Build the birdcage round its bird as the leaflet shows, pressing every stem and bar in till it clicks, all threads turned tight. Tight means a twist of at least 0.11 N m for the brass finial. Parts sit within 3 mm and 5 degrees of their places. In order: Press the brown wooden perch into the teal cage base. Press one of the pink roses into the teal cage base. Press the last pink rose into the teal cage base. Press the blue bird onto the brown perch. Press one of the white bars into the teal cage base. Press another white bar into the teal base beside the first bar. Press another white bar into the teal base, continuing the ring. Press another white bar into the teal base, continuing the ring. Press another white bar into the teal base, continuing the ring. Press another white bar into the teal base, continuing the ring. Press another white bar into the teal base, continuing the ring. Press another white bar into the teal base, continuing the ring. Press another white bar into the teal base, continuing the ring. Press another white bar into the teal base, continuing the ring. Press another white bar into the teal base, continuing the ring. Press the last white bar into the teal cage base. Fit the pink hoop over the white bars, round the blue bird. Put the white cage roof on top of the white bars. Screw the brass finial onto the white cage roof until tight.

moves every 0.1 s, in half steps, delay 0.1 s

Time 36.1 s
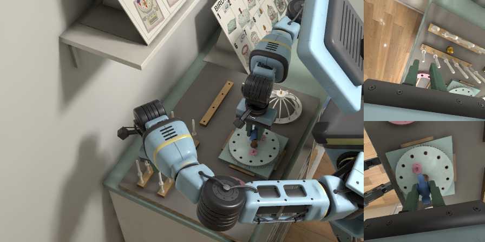C550 R534821505500600500413500549024e573761571 L462802466500600500533500595024e504749402

R500508500
R502498499
R502496499500500500500
hold
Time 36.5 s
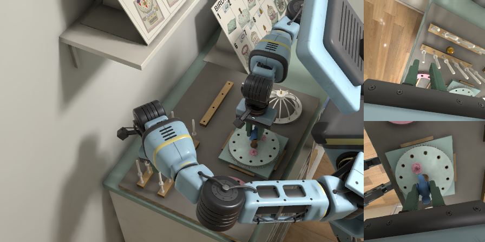C550 R534821505500600500413500549024e573761571 L462803466500600500533500595024e504750402

hold
R500498500500500500517 L501516497
R500500500 L501534496
L501552496
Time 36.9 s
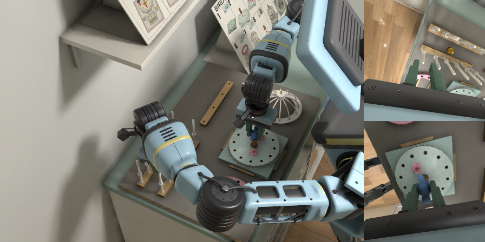C550 R534821505500600500413500549033e573761571 L462805465500600500533500595024e504750402

R500496500 L499560498
R500480500e502482499 L500552500e497514499
R501462502e504472501 L500534500502500499476
R509454514 L502516499
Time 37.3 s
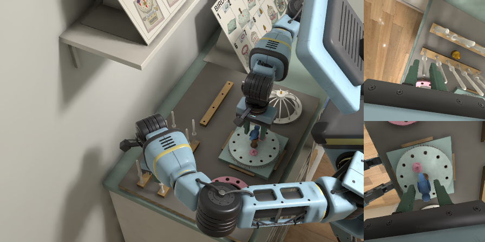C550 R534818505500600500413500549041e573760571 L462816465500600500533500595021e503754401

R517454532500500500510
R529464558
R538474578
R546482588e566490573
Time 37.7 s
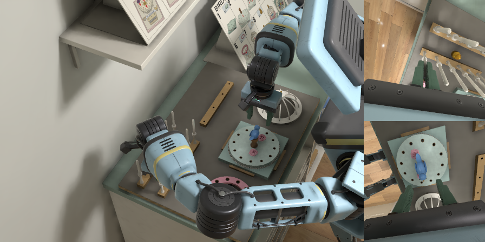C550 R539810514499600500413499549051e578755577 L462817465500600501533499595006e503755401

R547488592 L500500500
R547490592 L500484500
R546492590 L503464501
R546490590 L518454505
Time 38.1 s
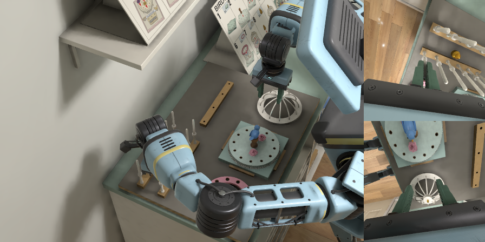C550 R549807533499600500413499549051e594754593 L462814465501600500533499595006e503754401

R549488591e590500551 L539456509
R549488591 L566468514
R546488590 L587478522
R544492589 L597486532e507478496
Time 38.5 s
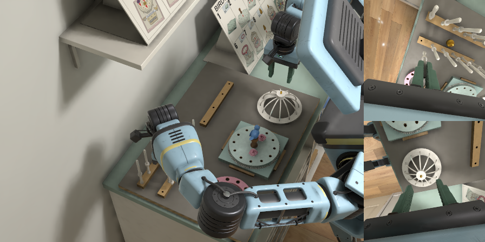C550 R559804553499600500413500549051e613756605 L472807467500600500533500595006e504751399

R542494583 L596492538
R534498567 L596496544
R524500547 L593498547
R512500523 L590498551
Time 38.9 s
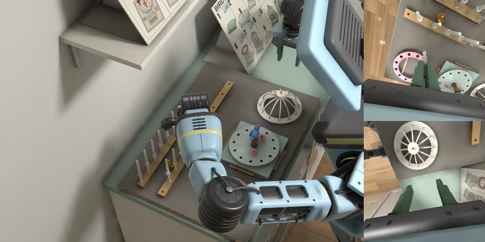C550 R568803569499600500413500549051e631759610 L493805476500600500533500595006e505747400

L591500553e499478549
L590500551e501476554
R500500500 L586502546e501482554
L575502537e503484547
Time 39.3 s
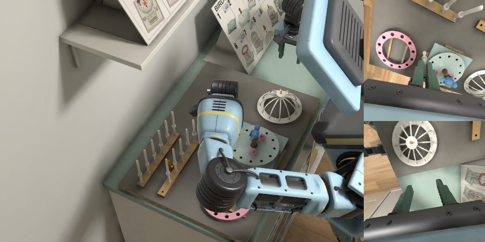C550 R569803571500600500413500549051e634759611 L512805487500600500533500595006e505743410

L559506525
L534512514
L514520504
L502514499
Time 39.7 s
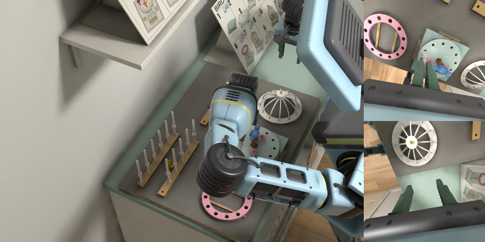C550 R569803571500600500413500549051e634759611 L523807492500600500533500595006e505741418

L500504500
hold
hold
L499510503
L499520504
